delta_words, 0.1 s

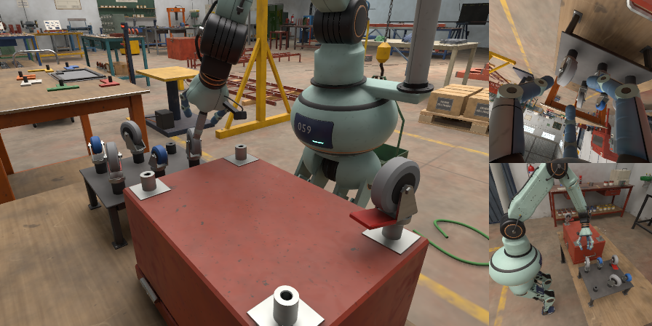R -112 232 748, -30 79 54, -88 -1 -48, 58, tips 0 -37 146, 31 18 146, -32 18 146. Base. Camera 523, 0 42 91, 100 1 0

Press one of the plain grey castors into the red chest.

R left 18 down 10 away 20 cw 4 open 1t500499500i500500500m500500500
